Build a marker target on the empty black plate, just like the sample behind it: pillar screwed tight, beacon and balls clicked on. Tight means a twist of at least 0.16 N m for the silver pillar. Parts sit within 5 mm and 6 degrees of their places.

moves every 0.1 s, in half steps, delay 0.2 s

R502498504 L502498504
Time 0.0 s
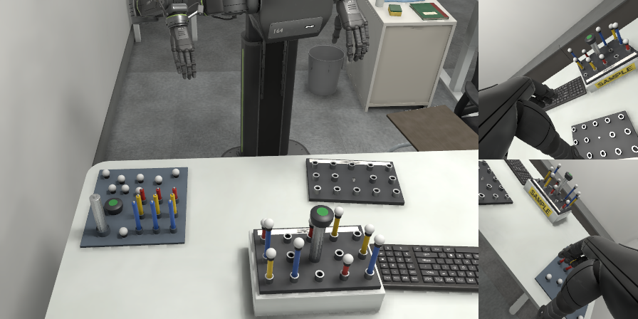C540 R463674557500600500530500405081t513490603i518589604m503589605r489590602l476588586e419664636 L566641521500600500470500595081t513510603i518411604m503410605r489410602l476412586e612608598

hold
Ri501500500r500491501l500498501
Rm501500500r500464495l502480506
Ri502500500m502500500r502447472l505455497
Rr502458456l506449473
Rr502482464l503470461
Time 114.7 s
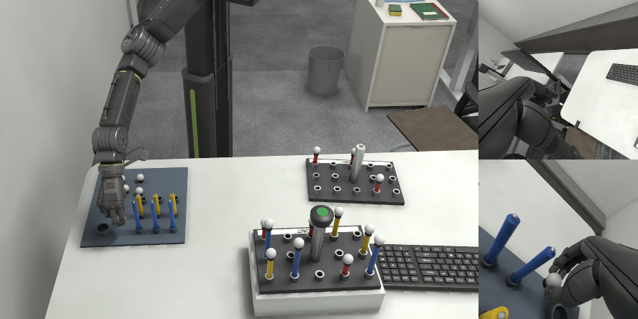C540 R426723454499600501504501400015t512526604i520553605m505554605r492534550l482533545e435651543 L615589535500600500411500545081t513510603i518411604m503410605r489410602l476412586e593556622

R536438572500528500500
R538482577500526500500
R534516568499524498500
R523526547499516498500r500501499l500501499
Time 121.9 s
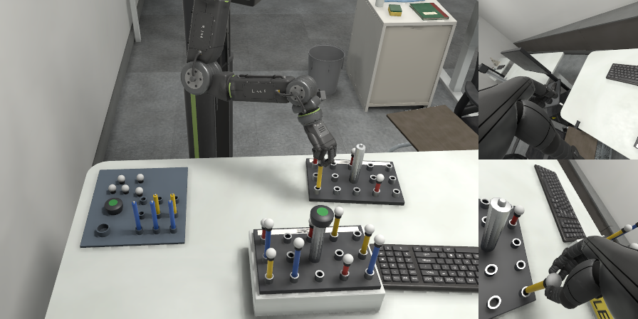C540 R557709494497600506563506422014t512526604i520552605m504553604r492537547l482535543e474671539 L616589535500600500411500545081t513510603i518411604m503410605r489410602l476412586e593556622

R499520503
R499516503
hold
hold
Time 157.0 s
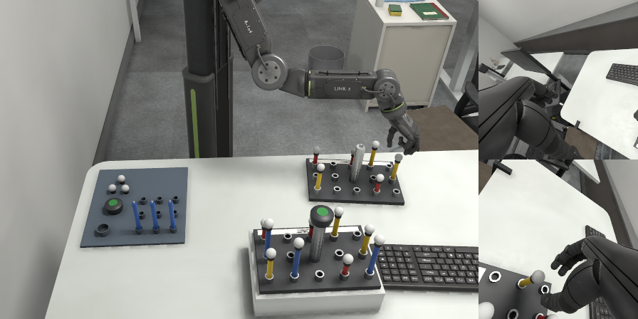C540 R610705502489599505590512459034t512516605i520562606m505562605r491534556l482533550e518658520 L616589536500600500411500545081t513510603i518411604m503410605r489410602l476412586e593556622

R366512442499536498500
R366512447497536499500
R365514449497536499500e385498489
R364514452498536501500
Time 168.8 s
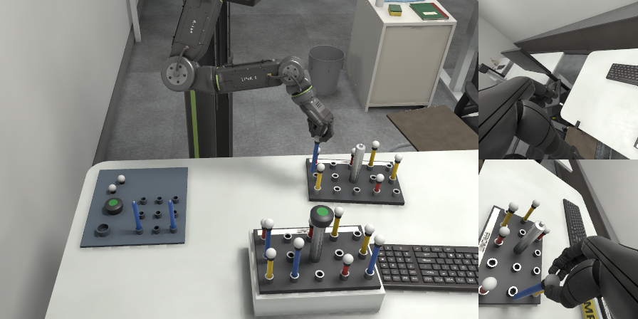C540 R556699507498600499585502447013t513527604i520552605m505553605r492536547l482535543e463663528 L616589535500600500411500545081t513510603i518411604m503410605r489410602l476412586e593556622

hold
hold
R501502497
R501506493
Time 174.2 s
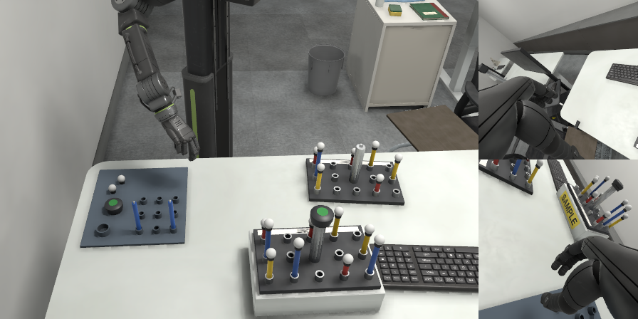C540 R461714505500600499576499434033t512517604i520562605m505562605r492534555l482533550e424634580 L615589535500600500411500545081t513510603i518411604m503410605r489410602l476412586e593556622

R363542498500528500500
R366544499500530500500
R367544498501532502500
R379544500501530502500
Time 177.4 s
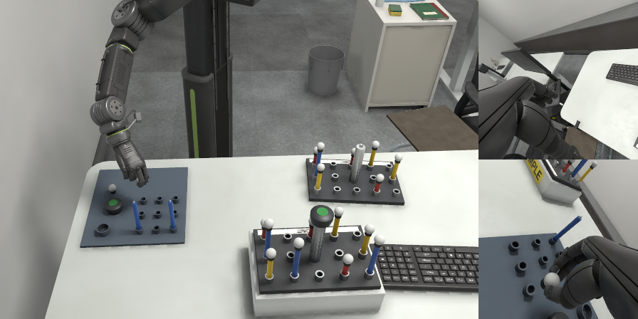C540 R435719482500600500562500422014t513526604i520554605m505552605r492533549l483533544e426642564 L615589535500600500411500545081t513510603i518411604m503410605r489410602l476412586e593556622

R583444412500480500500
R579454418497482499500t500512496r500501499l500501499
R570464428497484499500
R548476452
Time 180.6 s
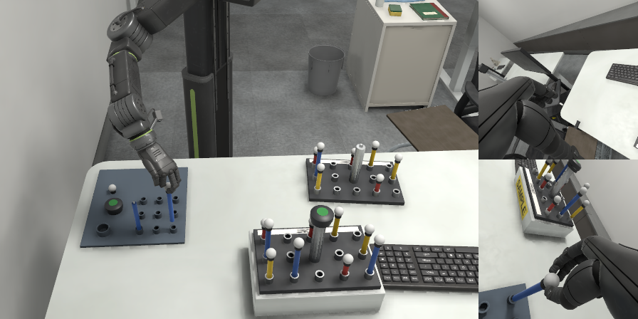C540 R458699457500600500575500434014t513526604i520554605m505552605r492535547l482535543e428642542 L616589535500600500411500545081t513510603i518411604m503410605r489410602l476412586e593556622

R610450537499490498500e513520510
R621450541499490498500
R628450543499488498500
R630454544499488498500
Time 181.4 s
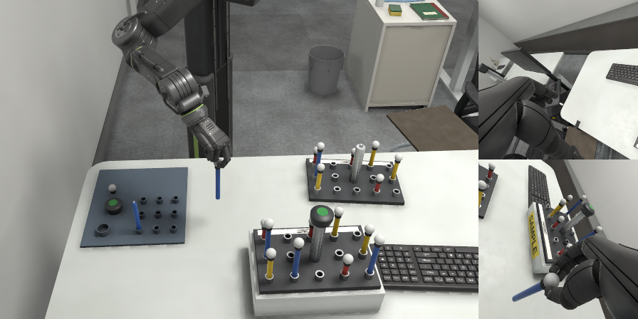C540 R490687467500600499581500442014t512526604i520553605m505552605r492535547l482535543e430645542 L616589535500600500411500545081t513510603i518411604m503410605r489410602l476412586e593556622

R631460546499488498500e535504432
R631464546499488498500
R631468546499488498500
R633468545499488498500e564500413
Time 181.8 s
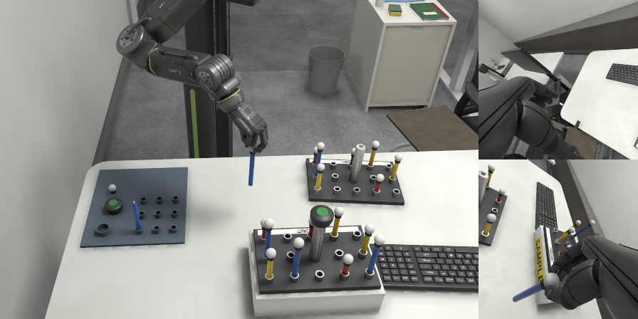C540 R512680473500600499585499447014t512526603i520553605m505552605r492535547l482535543e435646533 L616589535500600500411500545081t513510603i518411604m503410605r489410602l476412586e593556622

R633472545499488498500e570492407
R634476547499488498500e574472396
R633482545499488498500e586478404
R633490545498488496500e600488418
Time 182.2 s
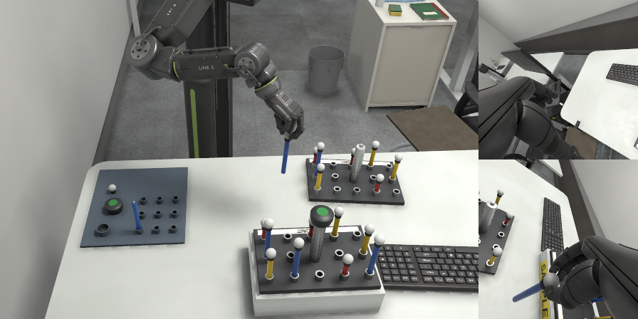C540 R534676480500600498588499453014t512526603i520553605m505551605r492535547l482535543e445647519 L616589535500600500411500545081t513510603i518411604m503410605r489410602l476412586e593556622

R633502545498490496500e611496433
R626522544499490498500t501511497m499494497r500501499e611516459
R613548538499490498500
R580582528499490498500
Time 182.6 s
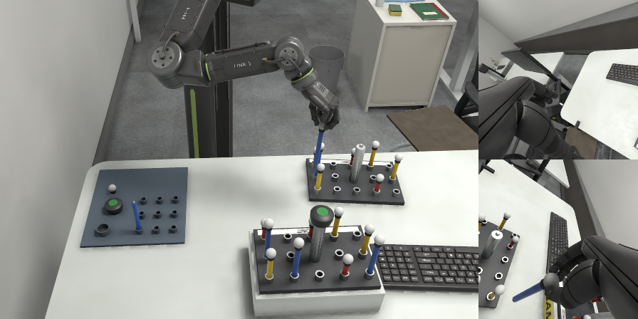C540 R555674487501600498591498458013t512526603i520553605m505551605r492535547l482535543e460645505 L616589535500600500411500545081t513510603i518411604m503410605r489410602l476412586e593556622

R547610520
R520620511
R503614507
R498580505499498498500
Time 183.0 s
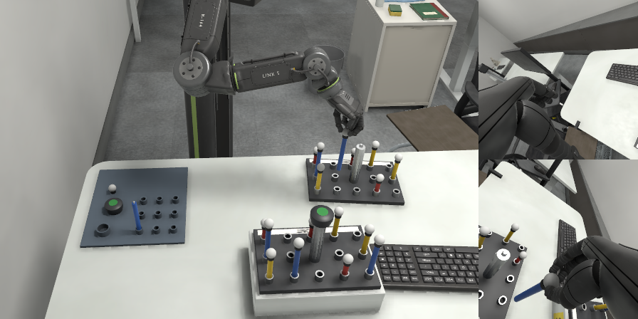C540 R571687492501600498593498463013t512526604i520553605m505551604r492536547l482535543e474652506 L616589535500600500411500545081t513510603i518411604m503410605r489410602l476412586e593556622

R497544503
hold
hold
hold
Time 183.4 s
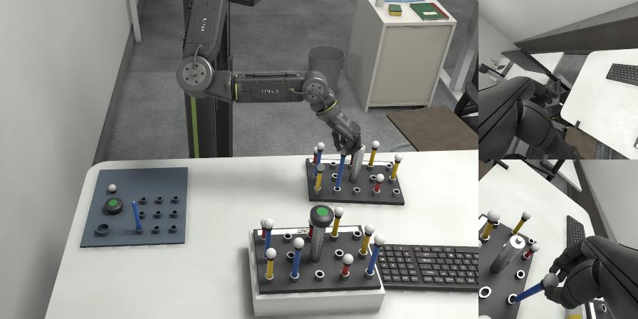C540 R571700492502600498593497464013t512526604i520553605m504551604r492536547l482535543e474655509 L615589535500600500411500545081t513510603i518411604m503410605r489410602l476412586e593556622

hold
hold
R500502506
R502504510
R502506510
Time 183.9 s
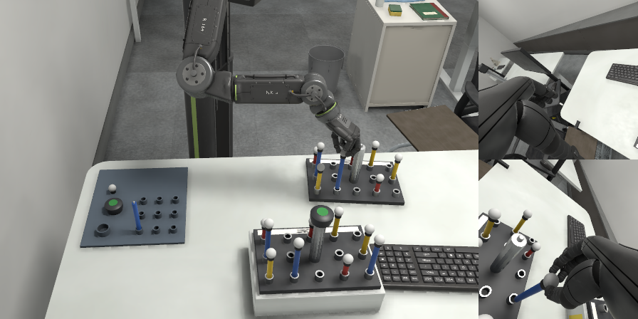C540 R571700492502600498593497464013t512526604i520553605m504551604r492536547l482535543e474655510 L616589535500600500411500545081t513510603i518411604m503410605r489410602l476412586e593556622

R501508508
R500514504
R499520503
R499516503
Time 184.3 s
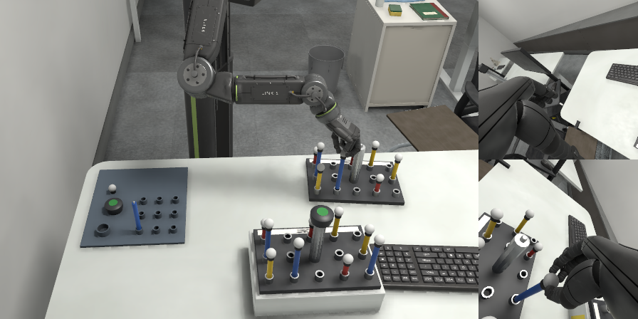C540 R571702493502600498593497464013t512526604i520553605m504551604r492536547l482535543e474656510 L616589535500600500411500545081t513510603i518411604m503410605r489410602l476412586e593556622

hold
hold
hold
Rt501512497i499493498m500495499
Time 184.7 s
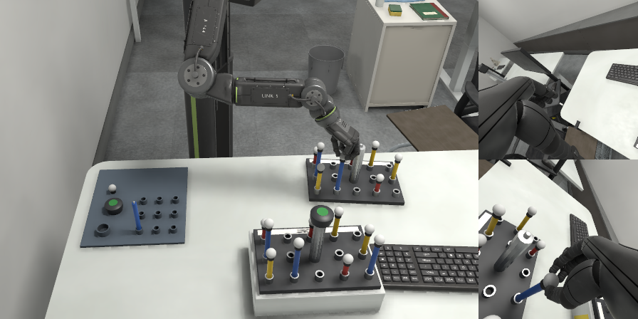C540 R571704493502600498593498464013t512526604i520553605m504551604r492536547l482535543e474657511 L616589535500600500411500545081t513510603i518411604m503410605r489410602l476412586e593556622

R499498503
R498504501502500499500
R498512494506500498500i499492498m500494498
R497516493508500499500t500506498i500496499m500497499
Rt500500499i500501500m500501500
Rt500499500
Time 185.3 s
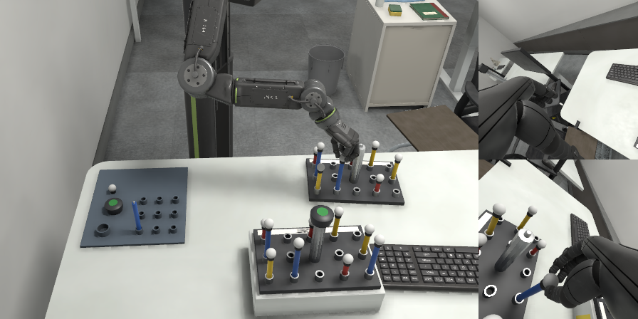C540 R571706493502600500593498464013t512526604i520553605m504551605r492536547l482535543e474657511 L616589535500600500411500545081t513510603i518411604m503410605r489410602l476412586e593556622

Rt500499500i500502500m500502500
Rt500498500i500502500m500502500
Rt500498500i500503500m500503500
Rt500493500i500507500m500509500r500499503l500500502
Rl500499503
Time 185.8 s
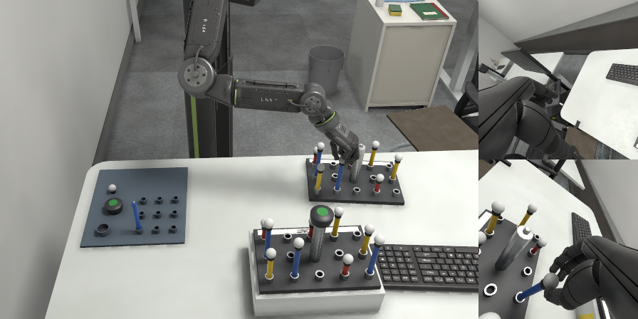C540 R571707492502600501593498464018t512524604i520555605m504553605r492536547l482535543e474656511 L616589535500600500411500545081t513510603i518411604m503410605r489410602l476412586e593556622

Rt501495500r500499506l500498505
Rm501502500r500500504
Rm501501500r500500502l500500502
R499496503r500500502l501500501
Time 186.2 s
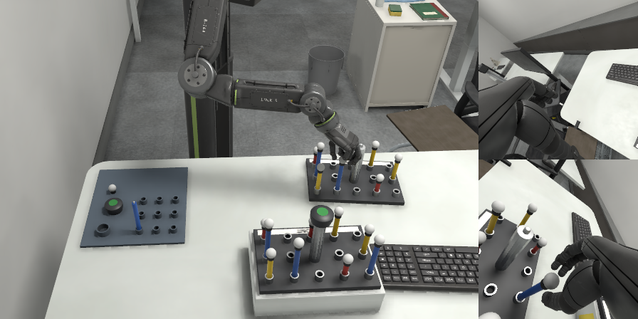C540 R571707492502600501593498464031t512517604i520562605m505561605r492535550l482534546e474656511 L616589535500600500411500545081t513510603i518411604m503410605r489410602l476412586e593556622

Rl501500501
hold
R499494503r500500501l500500501
R499486503l500500501
R496466502
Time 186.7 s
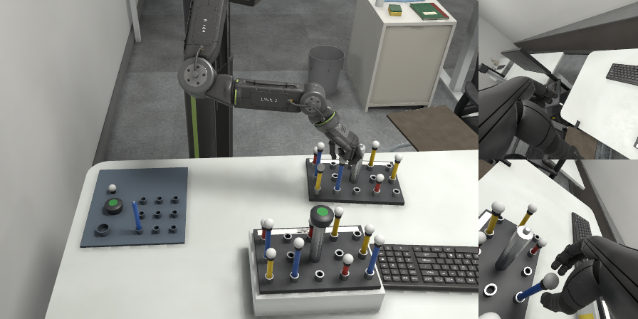C540 R571707492502600501593498464033t513517604i520562605m505562605r492534554l482533549e474656511 L616589535500600500411500545081t513510603i518411604m503410605r489410602l476412586e593556622

R494438502499502498500r500499501
R470434495500510500500
R428456482500522500500
R390486474500534500500
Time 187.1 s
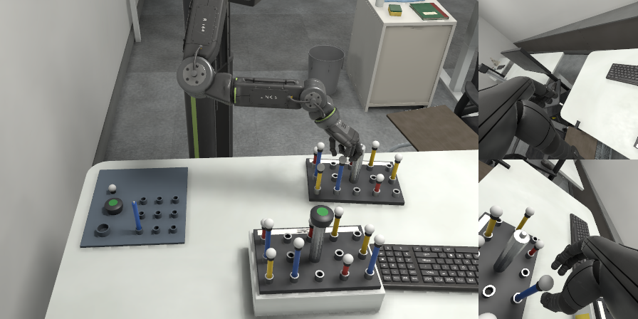C540 R571702492503600501593498463033t513517604i520562605m505562605r492534555l482533550e473655510 L616589535500600500411500545081t513510603i518411604m503410605r489410602l476412586e593556622

R366508468498542501500
R356518470499544503500
R354524471499544503500
R353526474499544503500
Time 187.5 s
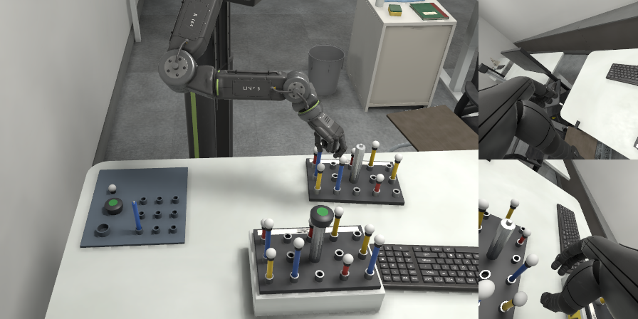C540 R554698488503600501585498447033t513517604i520562605m506562605r492534556l482533550e456649512 L615589535500600500411500545081t513510603i518411604m503410605r489410602l476412586e593556622

R352528476499546503500
R349528480499546503500
R349528484499546503500
R348528487499546503500
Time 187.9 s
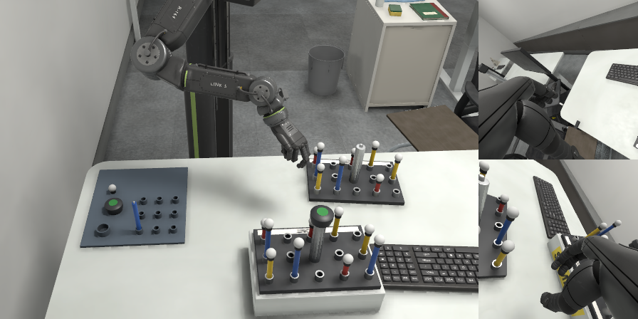C540 R534702484503600501571498430033t513517604i520562605m506562605r492534556l482533550e444647520 L616589535500600500411500545081t513510603i518411604m503410605r489410602l476412586e593556622

R347530491499546503500
R348530493500546504500
R348530497500546504500
R347532502500546504500
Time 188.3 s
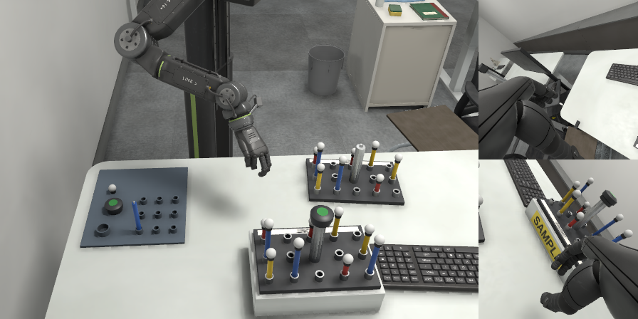C540 R510706481503600500552499415033t513517604i520562605m506562605r492534556l482533550e432644536 L615589535500600500411500545081t513510603i518411604m503410605r489410602l476412586e593556622

R346532504499546503500
R348532508499548503500
R347532513499548503500e500504595
R351532516499546503500e510512593
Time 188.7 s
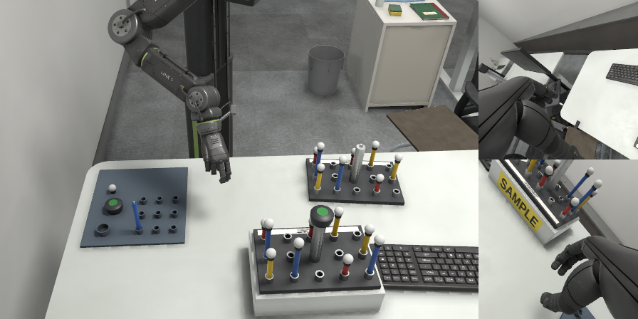C540 R486711480502600500529500404033t513517604i520562605m506562605r492534556l482533550e426642551 L616589535500600500411500545081t513510603i518411604m503410605r489410602l476412586e593556622

R350532518499546503500e516514586
R351534522501546502500e518514575
R351534526501546502500
R351536531501546502500
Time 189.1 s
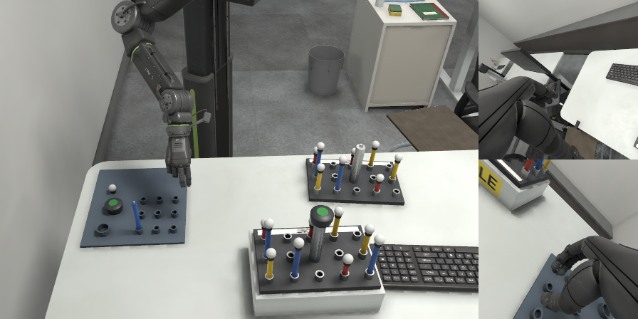C540 R463716482501600500504500400033t513517604i520562605m506562605r492534556l482533550e426642565 L616589535500600500411500545081t513510603i518411604m503410605r489410602l476412586e593556622

R352536535499546503500
R353536536499546503500
R355536537501546502500
R363536539501544502500
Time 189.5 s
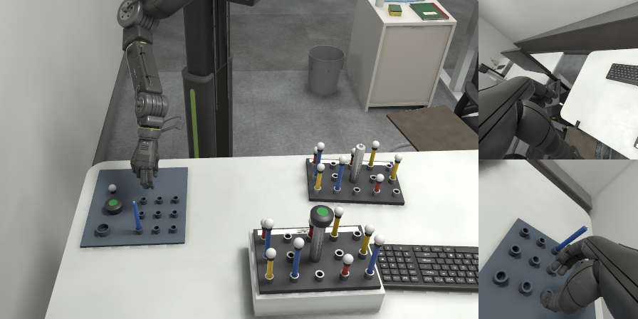C540 R436722486501600500476500403033t513517604i520562605m506562605r492534556l482533550e428643575 L615589535500600500411500545081t513510603i518411604m503410605r489410602l476412586e593556622

R376536540501542502500
R403532533501532502500
R440520522
R473510513501510502500
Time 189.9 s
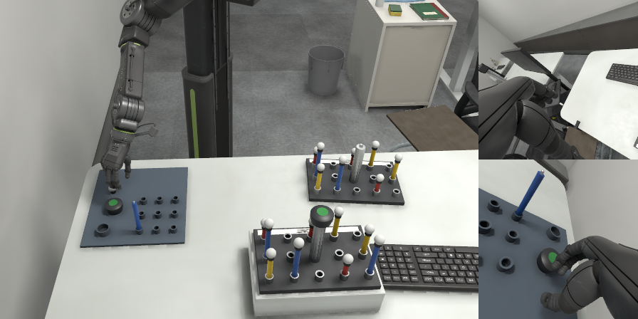C540 R415728491501600500454500411033t513517604i520562605m506562605r492534556l482533550e430645576 L615589535500600500411500545081t513510603i518411604m503410605r489410602l476412586e593556622

hold
hold
R499500503
R499502503
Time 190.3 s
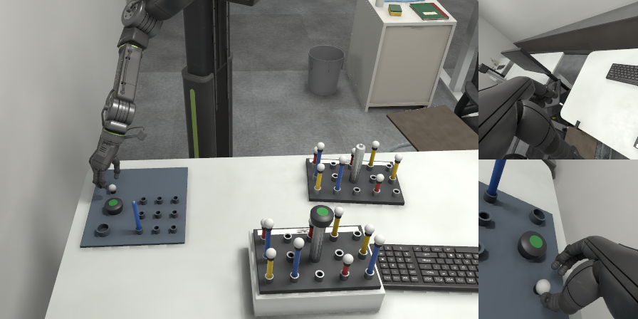C540 R410730493500600500448500414033t513517604i520562605m506562605r492534556l482533550e430645576 L615589535500600500411500545081t513510603i518411604m503410605r489410602l476412586e593556622

R501520502
R502536504t500502500i500498500m500497500
R502538504t500507500i500493500m500492500
R501528502498500501500t500511500i500489500m500488500
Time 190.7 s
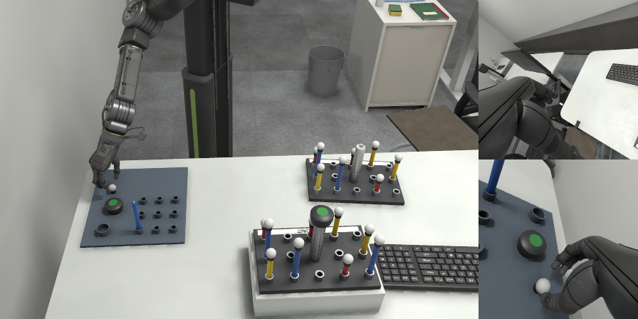C540 R409731493500600500448500415033t513517604i520562605m506562605r492534556l482533550e431646576 L615589535500600500411500545081t513510603i518411604m503410605r489410602l476412586e593556622

Rt500510500i500489500m500490500
Rt500503500i500495500m500495500
Rt500500499i499500500m500498499
Rt500506498i499498499m499496498r500500499
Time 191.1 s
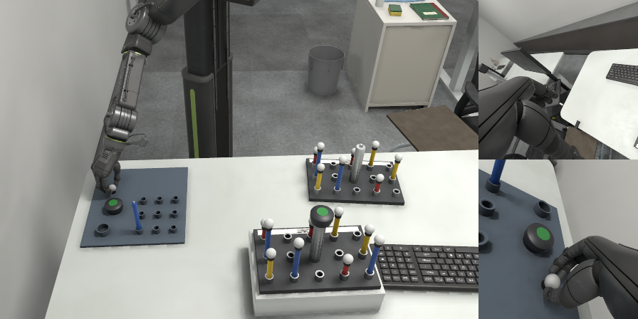C540 R410736493500600500448500415016t513524605i520553605m506553606r492534556l482533550e433649574 L616589535500600500411500545081t513510603i518411604m503410605r489410602l476412586e593556622

Rt501512496i499495498m499494497r500500497l500500498
R501498502t501515496i499494498m500493497
R508474493500494500500m500493497r500500497l501500498
R515448479500490500500l501501498
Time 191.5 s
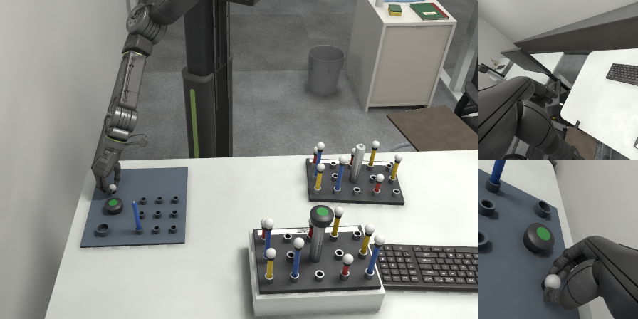C540 R410736493500600500448500415015t513524604i520552605m505552605r492534554l482533549e433649574 L616589535500600500411500545081t513510603i518411604m503410605r489410602l476412586e593556622

R530426457500484500500r500500498e461454488
R542418440499480498500r500500498l500500498e458452472
R552418427499478498500e460456456
R557422418499478498500r500500498l500500498e473472450
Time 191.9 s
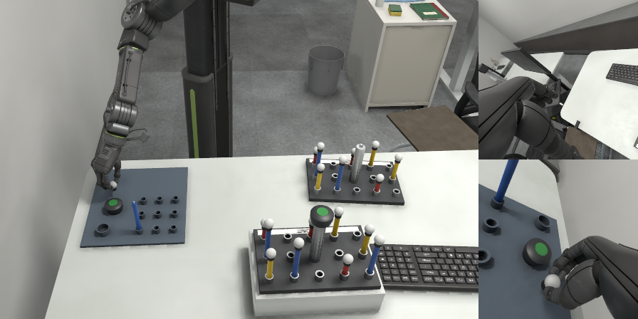C540 R414727487499600500454499411014t513525604i519552605m505552605r492534551l483534546e428644573 L615589536500600500411500545081t513510603i518411604m503410605r489410602l476412586e593556622

R560428415500478500500e491496452
R563430412500476500500e508520451
R564432409500476500500r500501499l500501499e523538450
R564436409500476500500e525536440
